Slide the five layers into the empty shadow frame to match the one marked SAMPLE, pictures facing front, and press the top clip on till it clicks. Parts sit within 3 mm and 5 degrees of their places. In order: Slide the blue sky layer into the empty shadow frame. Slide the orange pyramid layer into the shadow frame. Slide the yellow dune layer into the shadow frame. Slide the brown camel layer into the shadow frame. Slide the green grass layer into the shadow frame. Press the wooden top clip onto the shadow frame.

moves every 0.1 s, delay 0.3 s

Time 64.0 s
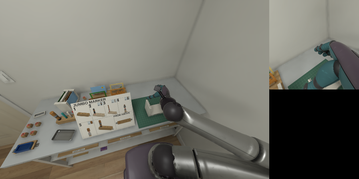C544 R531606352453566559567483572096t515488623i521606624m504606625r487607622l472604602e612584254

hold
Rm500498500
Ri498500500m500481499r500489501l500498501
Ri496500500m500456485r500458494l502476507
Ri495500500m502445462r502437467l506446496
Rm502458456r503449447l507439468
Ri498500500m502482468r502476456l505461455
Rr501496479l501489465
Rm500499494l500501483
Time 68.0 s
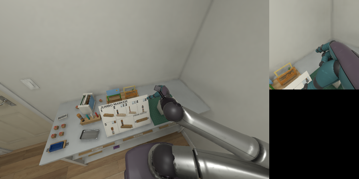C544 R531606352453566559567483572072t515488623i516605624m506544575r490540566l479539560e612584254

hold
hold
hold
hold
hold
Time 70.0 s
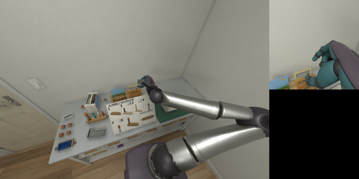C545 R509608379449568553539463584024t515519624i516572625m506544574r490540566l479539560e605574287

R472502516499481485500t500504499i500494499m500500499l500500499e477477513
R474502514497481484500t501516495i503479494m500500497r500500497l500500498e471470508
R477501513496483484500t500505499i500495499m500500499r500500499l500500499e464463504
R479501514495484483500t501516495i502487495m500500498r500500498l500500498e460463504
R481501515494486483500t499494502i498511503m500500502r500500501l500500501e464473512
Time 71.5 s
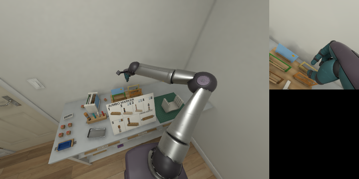C545 R481624407495599511463488592006t515532625i515561625m506544575r490540566l479539559e569562322

R457548522509503477500
R455544517512503479500
R457539513513502481500
R465531508511502485500
R474522505509501489500
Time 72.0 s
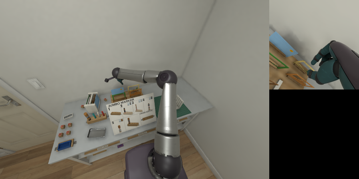C545 R469642418526596513464497593006t515532625i515561625m506544575r490540566l479539559e540571338

R486512502
hold
hold
R501500499501500500500
hold
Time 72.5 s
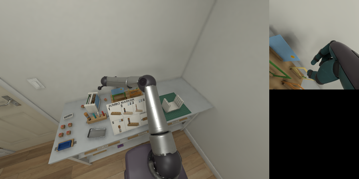C545 R456655422546586524465492594006t515532625i515561625m506544575r490540566l479539559e517581343

hold
R498499508501500499500
R494500517501499497500
R488505530502499495500
R484513537502499493500
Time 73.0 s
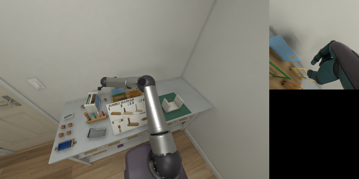C545 R455655422546585525465491593006t515532625i515561625m506544575r490540566l479539559e516581343

R484524537503499493500
R487534531503499494500
R492541521
R496542512
R499536505501500499500
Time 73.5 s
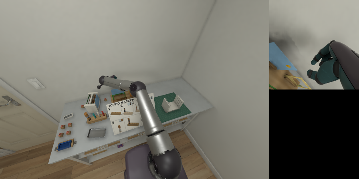C545 R450660436553581527464492593006t515532625i515561625m506544575r490540566l479539559e505593344

R501528502
R501517500
R501508499
hold
hold
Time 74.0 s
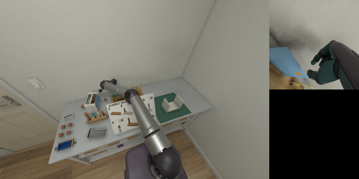C545 R448675440555579528464492593006t515532625i515561625m506544575r490540566l479539559e496609344

hold
hold
R502498498
R503497498
hold
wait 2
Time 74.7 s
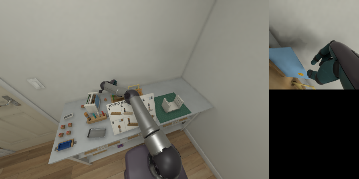C545 R448677440555579528463492593006t515532625i515561625m506544575r490540566l479539559e496610344

hold
R501508498
R501517498
R500523498
R501522498
R501515498
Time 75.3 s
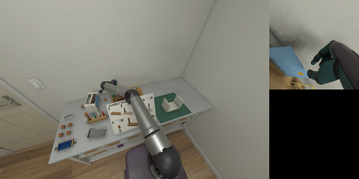C545 R448677440555579528464492593006t515532625i515561625m506544575r490540566l479539559e496610344

hold
hold
hold
hold
Rt500506500i500496500
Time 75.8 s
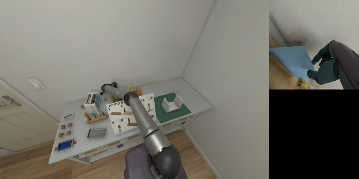C545 R448685440555579528464492593006t515532625i515561625m506544575r490540566l479539559e495615344

hold
Rt500506500i500495500
Rt500506500i500495500
Rt500505500i500495500
Rt500505500i501495500
Rt501504499i501497499
Rt501506498i501495498m500500497r500500498l500500498
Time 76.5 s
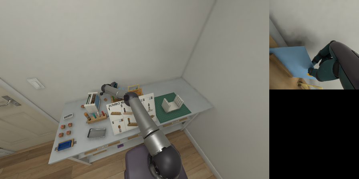C545 R448685440555579528463492593000t515539625i516556626m506544574r490540566l479539559e495615344

Rr500500497
Rt500507498i501493498m500500497l501500497
Rm500500497r500500497
Rm500500497l501501498
Rr500501498l501499500
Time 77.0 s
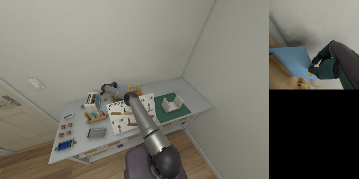C545 R448685440555579528463492593000t515541625i516555626m506544572r490540564l478539558e495615344

Rt501506498i501494498l501499500
Rm500500499
hold
hold
Rt500506498
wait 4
R502498498
R502495497
R502486496
R502474497
R503458498
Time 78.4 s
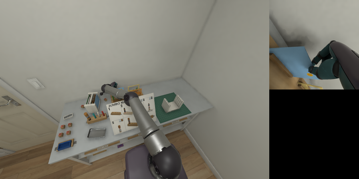C545 R448685440555579528463492593000t515541625i517554626m506544568r490541561l480539556e495615344

R504446498
R509438497
R516435495
R528439493
R539446490
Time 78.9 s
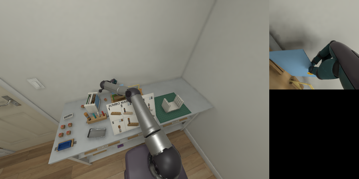C545 R449671439555579529463492593000t515541625i517554626m506544568r490541561l480539556e498606344

R551459487500501500500e552454498
R559470485
R565483484500501500500
R567491484500501500500
R568497484
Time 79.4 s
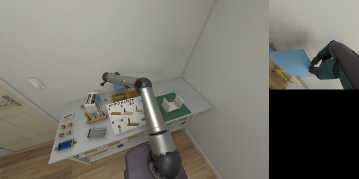C545 R462649436555579529464491593000t515541625i517554626m506544568r490541561l480539556e512586344

R569499484500502500500
R569500483
R569499483500502501500
R569499483e543479477
R569499483501501500500e541481475
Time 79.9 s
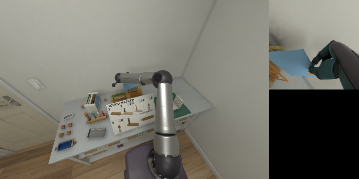C545 R490646430555578529465491593000t515541625i517554626m506544568r490541561l480539556e535571339

R568500483501501500500e539483474
R568500483e535483473
R568499484500501500500e533484472
R568499484500502500500e530485471
R568500483e529487470
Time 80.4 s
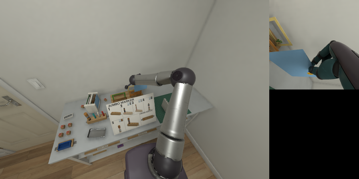C545 R518646423555578529466489594000t515541625i517554626m506544568r490541561l480539556e552561329

R568500483e527489470
R568499483500501500500e526490470
R568499483e525492471
R568499483500502500500
R567500483
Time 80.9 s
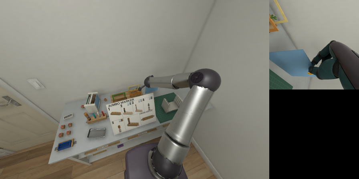C545 R546646417555578528468489594000t515541625i517554626m506544568r490541561l480539556e565555317

R567500483501502500500
R566500484e524501473
R564500484e525503474
R559500485
R546502488
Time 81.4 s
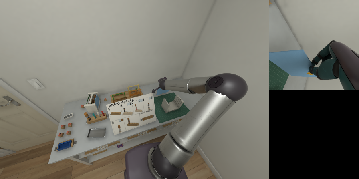C545 R574646410556578527470488595000t515541625i517554626m506544568r490541561l480539556e574552305

R531504492501501500500
R517504495
hold
R502500498500500500500
hold
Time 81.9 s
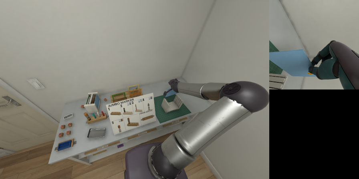C545 R593647406556578527471488595000t515541625i517554626m506544568r490541561l480539556e583553297

hold
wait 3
R498499498
hold
hold
R499499499
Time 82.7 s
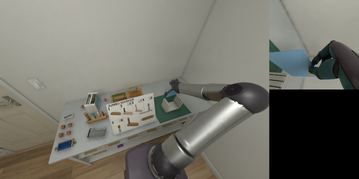C545 R595648405556578527471488595000t515541625i517554626m506544568r490541561l480539556e584554296

R499499499
hold
hold
R500505497502502501500
R501509495504504501500
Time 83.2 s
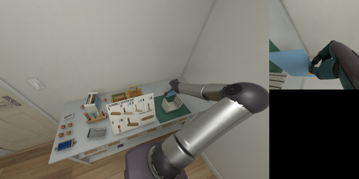C545 R595648405556578527471488595000t515541625i517554626m506544568r490541561l480539556e584554296

R501514495504504501500
R501514496504504501500e521519499
R500510497e515515500
R500505498
hold
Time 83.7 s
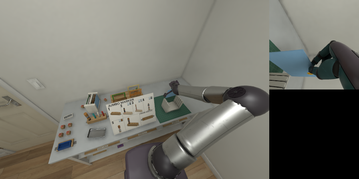C545 R595651404556578528474484595000t515541625i517554626m506544568r490541561l480539556e588557296

hold
hold
R499502499
R499506498499499500500
R499510498
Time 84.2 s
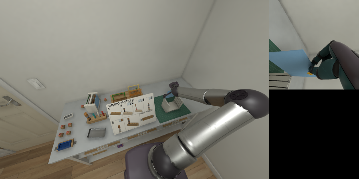C545 R595653404556578528476483596000t515541625i517554626m506544568r490541561l480539556e592561296

R500514499
R500521499
R500529499
R500536499e521534510
R499539499e522538510
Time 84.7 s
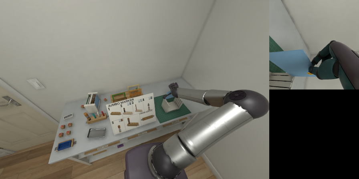C545 R595657404556578528475484595000t515541625i517554626m506544568r490541561l480539556e593563297

R499541499
R499540498
R499535498
R499528499
R499517499
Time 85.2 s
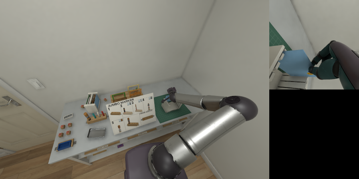C545 R595670404556578528475484596000t514541625i517554626m506544568r490541561l480539556e600576301

hold
R499502499
hold
hold
R499498499t500503499i500497499
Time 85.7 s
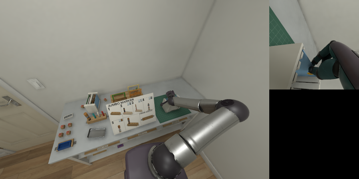C545 R595682404556578528475484596000t514541625i517554626m506544568r490541561l480539556e604585304

R499495499t501500500i500499500e501500498
R499486499t500498500i500502500
R499475499t500496500i500504500
R497460500t500493499i499508499m500500502r500500501l500500501
R494448501i499506500m500499503r500500502l500500502e478455490
R485442503i499503500m500499504l500500503e470450492
R475441506500499500500t501499500m500499503r500500502l500500502e464450495
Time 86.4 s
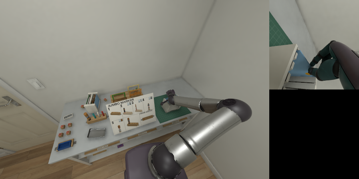C545 R595677404556578528475484595000t514538625i517556626m506544568r490541561l480539556e603583303

R462449510499499500500m500500502r500500502e459455504
R452457514499498500500m500501502r500500502l500500501e458464511
R444471517498498500500e462476518
R440481519498498500500e466486523
R437490519498498500500e470495528
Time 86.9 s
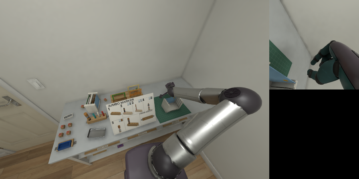C545 R586655407556578528474484595004t515533624i516561626m506543573r490540564l479539559e591563300

R436495519498497500500r500500501e473501531
R435498519e474505532
R435499519499497500500e474509533
R435500520499497500500e473511533
R435499520499497500500e472512532
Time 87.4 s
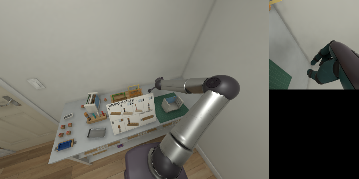C545 R561648415555579528471487595004t515533624i516561626m506544574r490540566l479539560e577557310

R436499520498498500500e471514532
R436499519498498500500e469516532
R436501519498497500500e468518532
R437505519e467521531
R441513518499497500500
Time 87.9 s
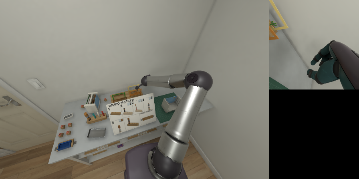C545 R534648424554580528468489594004t515533624i516561626m506544574r490540566l479539560e566561323

R445522516
R455534513499498500500
R464543510
R477549507
R486549504e486535519
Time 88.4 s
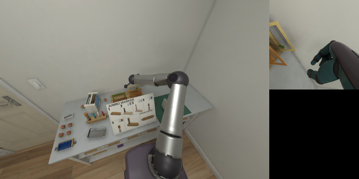C545 R509654432553580528465491593004t515533624i516561626m506544574r490540566l479539560e552570336

R493542502
R497532500
R499519499
hold
hold
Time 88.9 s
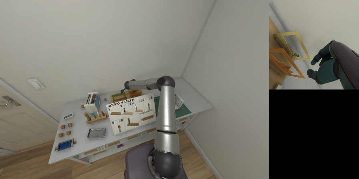C545 R501673435553580528464492593004t515533624i516561626m506544574r490540566l479539560e544584345

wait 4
R502499499
R503499500
hold
hold
hold
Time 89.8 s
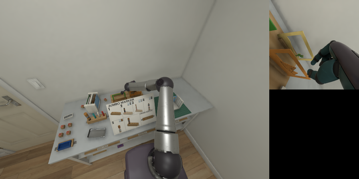C545 R501676435553580528464491593004t515533624i516561626m506544574r490540566l479539560e543587347

hold
R502509500t500499500i500501500
R503519501
R503525501
R502523500
R501516499
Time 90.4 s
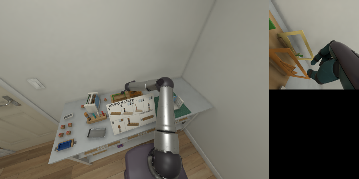C545 R501676435553580528464491593004t515533624i516561626m506544574r490540566l479539560e543587347

R501508499
hold
hold
hold
Rt500505500i500495500
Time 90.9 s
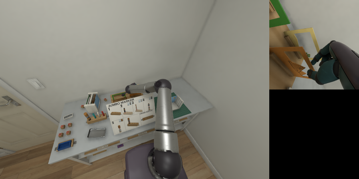C545 R502685435553580528464492593006t515532624i516561626m506544574r490540566l479539560e542592348

hold
Rt500505500i501494500
Rt500505500i501494500
Rt500504500i501494500
Rt500505500
Rt500502499i500496499
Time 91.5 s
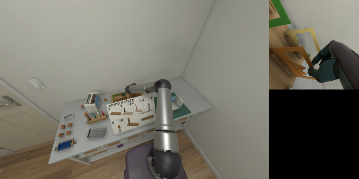C545 R502685435553580528464491593000t515537624i516556626m506544574r490540566l479539560e542592349

Rt501505498i501494498m500500498r500500498l500501498
Rm500500497r500500497
Rt500508498i501493498m500500497l501500497
Rt500507498m500500497r500500497l500500498
hold
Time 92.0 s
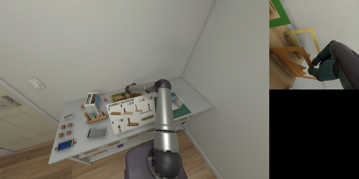C545 R502685435553580528464491593000t515539625i516552626m506544574r490540566l479539559e542592349

Rm500500497r499500498l501499500
Rt500505499i501495499l501499500
hold
hold
hold
Ri500496499
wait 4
R500498500
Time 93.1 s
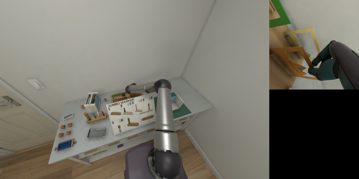C545 R502685435553580528464491593000t515539625i516552626m506544568r490540561l479538556e542592349

R500495502
R500486502
R500475501e505489496
R501460499
R503448498
R508439497
R514436494e516463480
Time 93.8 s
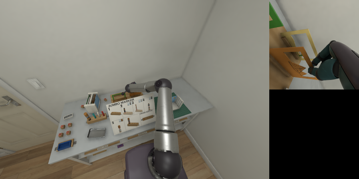C545 R502682436553580528464491593000t515539625i516552626m506544568r490540561l479538556e542591348

R524439490
R535446486
R546457482500501500500
R554469478
R560481476501502501500e536474466
